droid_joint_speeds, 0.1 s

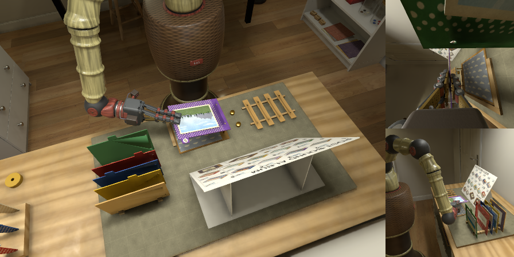R joints 48 50 34 77 64 88 -77, 526 -174 117, 39 90 -17, 0 -19 -98, 4. Torso joints 287. Base. Camera 1005 -221 831, -51 11 -85, 28 96 -4

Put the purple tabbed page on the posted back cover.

[-0.01, 0.13, 0.01, -0.10, 0.01, -0.02, -0.04, 1.00, 0.000, 0.000, 0.000, 0.00]
